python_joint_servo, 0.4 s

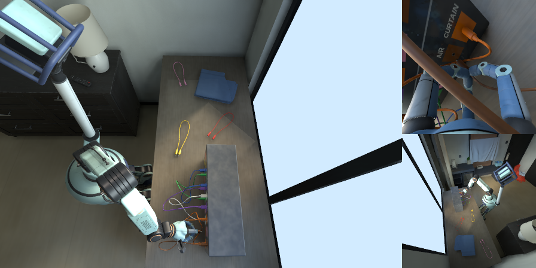R joints 56 38 114 116 40 32, 391 -418 64, 71 -17 -68, -67 15 -73, 1, tips 0 -7 129, 9 3 133, -9 3 133. Torso joints 217. Base. Camera 369 -411 1208, 13 43 -89, 98 -20 5
arm.servo_j([0.971, 0.671, 1.996, 2.025, 0.700, 0.556])
arm.gripper.move(0.001)
arm.move_thumb(0.000, -0.007, 0.129)
arm.move_index(0.009, 0.003, 0.133)
arm.move_middle(-0.009, 0.003, 0.133)
torso.move(0.217)
base.move(0.000, 0.000, 0.000)

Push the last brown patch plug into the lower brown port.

arm.servo_j([0.989, 0.624, 1.935, 1.745, 0.602, 0.830])
arm.gripper.move(0.000)
arm.move_thumb(0.000, -0.003, 0.127)
arm.move_index(-0.006, -0.003, 0.122)
arm.move_middle(0.006, -0.003, 0.121)
